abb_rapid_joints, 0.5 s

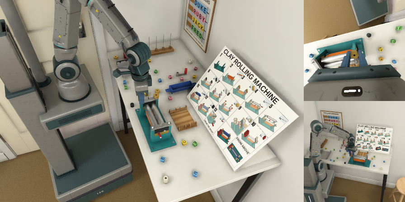R joints 7 12 -51 121 13 51 131, 293 -308 115, 1 0 -100, 29 96 0, 24. Torso joints 431. Camera 25 -932 796, 32 62 -72, 89 -46 0
MoveAbsJ [6.9,12.4,-51.4,121.4,12.8,51.5,131.4], vmax, fine, tool0;
g_MoveTo 23.6;
Set_torso [431.0];

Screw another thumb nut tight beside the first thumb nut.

MoveAbsJ [9.0,11.9,-48.7,121.3,11.8,51.4,119.1], vmax, fine, tool0;
g_MoveTo 38.6;
